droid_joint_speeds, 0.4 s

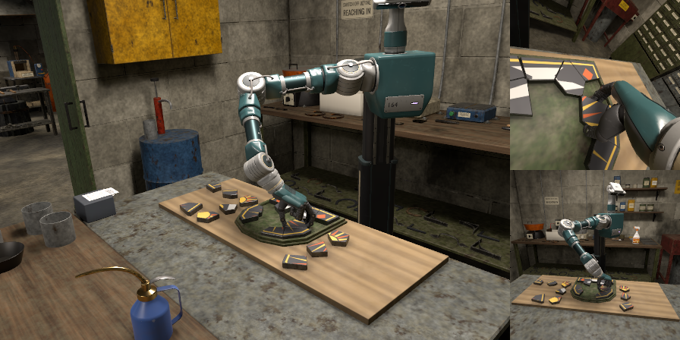R joints 52 88 -89 92 -47 53 74, 342 -402 44, 1 0 -100, 15 99 0, 54, tips 15 14 124, 23 81 125, 6 85 125, -10 43 56, -22 42 51. Torso joints 774. Base. Camera 1536 -539 636, -95 2 -32, 4 100 -6

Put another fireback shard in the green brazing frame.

[0.00, 0.00, 0.00, -0.01, 0.01, 0.00, -0.01, 0.37, -0.010, -0.104, 0.028, 0.003, 0.056, 0.007, 0.001, 0.061, 0.011, 0.000, 0.000, 0.000, 0.000, 0.000, 0.000, 0.000, 0.000, 0.000, 0.000]
